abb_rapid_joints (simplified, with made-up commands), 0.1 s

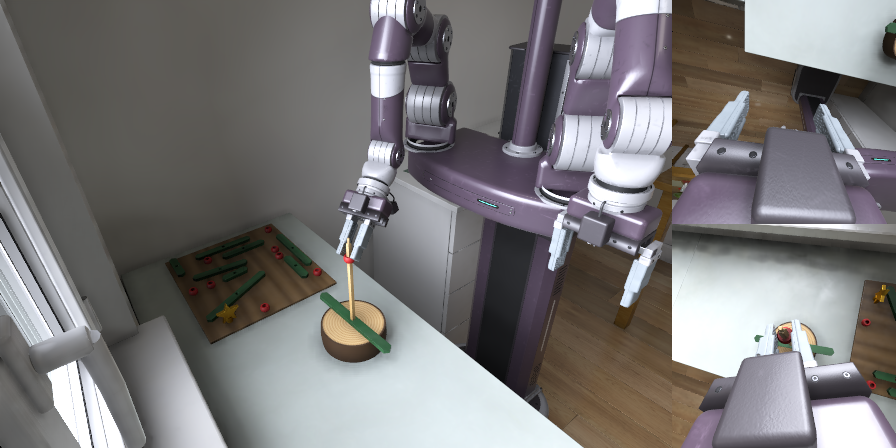R joints -22 17 34 126 1 -42 0, 432 -41 1024, 67 26 -70, 36 -93 0, 23. L joints 35 -1 15 126 0 40 -35, 281 347 1121, 0 0 -100, 0 -100 0, 94. Torso joints 800. Base. Camera 842 544 1529, -47 -71 -52, -81 58 -6
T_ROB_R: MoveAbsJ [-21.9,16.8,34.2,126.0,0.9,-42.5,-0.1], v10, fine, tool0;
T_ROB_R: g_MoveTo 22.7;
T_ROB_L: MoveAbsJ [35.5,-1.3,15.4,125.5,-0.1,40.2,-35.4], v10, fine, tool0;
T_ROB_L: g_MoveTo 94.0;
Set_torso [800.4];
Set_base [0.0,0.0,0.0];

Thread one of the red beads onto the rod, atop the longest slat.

T_ROB_R: MoveAbsJ [-21.8,26.1,39.4,119.5,0.6,-50.6,0.1], v400, fine, tool0;
T_ROB_R: g_MoveTo 13.8;
T_ROB_L: MoveAbsJ [35.5,-1.2,15.4,125.5,-0.1,40.2,-35.4], v10, fine, tool0;
Set_base [0.1,0.2,0.0];
